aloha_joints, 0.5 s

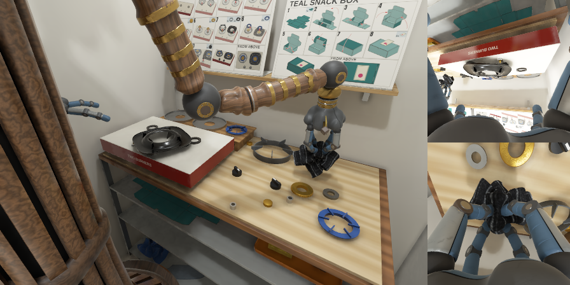R joints 36 19 34 88 -6 -95 -99, 384 -782 954, 12 -11 -99, 88 48 6, 16, tips 0 -21 176, 18 -2 175, -3 15 174, -21 -4 177. L joints -2 -47 2 139 32 -64 -97, 315 110 1010, 43 -47 -77, 15 88 -46, 195, tips 0 137 159, 138 0 162, 0 -138 162, -138 0 162. Torso joints 615. Base. Camera -374 -473 1362, 88 11 -47, 12 -99 -1
[-0.042, -0.829, 0.027, 2.418, 0.560, -1.126, -1.700, 1.00, 0.000, 0.137, 0.159, 0.138, 0.000, 0.162, 0.000, -0.138, 0.162, -0.138, 0.000, 0.162, 0.625, 0.328, 0.601, 1.530, -0.106, -1.658, -1.729, 0.08, 0.000, -0.021, 0.176, 0.018, -0.002, 0.175, -0.003, 0.015, 0.174, -0.021, -0.004, 0.177, 0.615, 0.000, 0.000, 0.000]

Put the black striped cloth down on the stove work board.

[-0.042, -0.829, 0.028, 2.417, 0.562, -1.125, -1.701, 1.00, 0.000, 0.137, 0.159, 0.138, 0.000, 0.162, 0.000, -0.138, 0.162, -0.138, 0.000, 0.162, 0.797, 0.512, 0.582, 1.163, -0.216, -1.436, -1.820, 0.01, 0.000, 0.012, 0.151, -0.025, 0.000, 0.137, 0.000, -0.027, 0.137, 0.026, 0.000, 0.136, 0.615, 0.000, 0.000, 0.000]
